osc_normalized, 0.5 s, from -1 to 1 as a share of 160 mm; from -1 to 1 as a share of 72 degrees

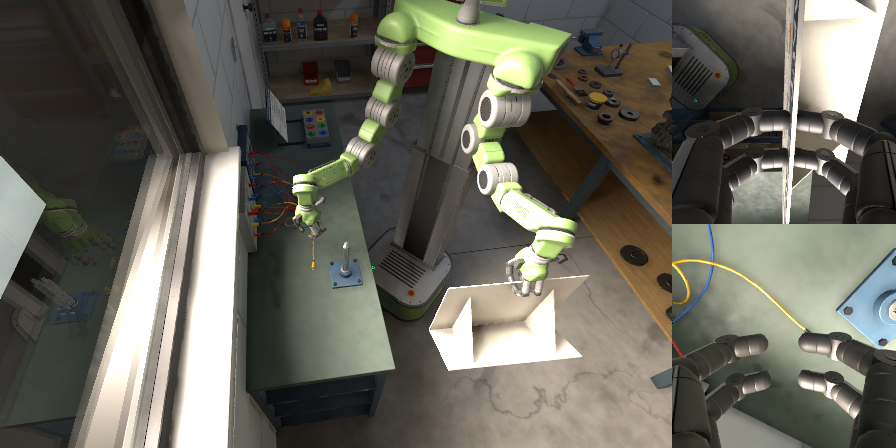R 538 -198 137, 0 0 -100, 4 100 0, 23, tips 18 -20 131, 18 20 131, -18 20 131, -18 -19 131. L 368 496 291, 0 0 -100, 70 72 0, 0, tips 18 13 129, 18 -2 128, -18 -2 129, -18 13 129. Base. Camera 1122 439 1250, -48 -41 -78, -65 76 -1

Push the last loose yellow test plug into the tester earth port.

[-0.005, -0.010, 0.001, 0.002, -0.002, 0.000, 0.64, 0.000, 0.000, 0.000, 0.000, 0.000, 0.000, 0.000, 0.000, 0.000, 0.000, 0.000, 0.000, -0.006, -0.014, 0.007, 0.002, -0.001, 0.000, 1.00, 0.000, 0.000, 0.000, 0.000, 0.000, 0.000, 0.000, 0.000, 0.000, 0.000, 0.000, 0.000, -0.008, -0.012, 0.000]
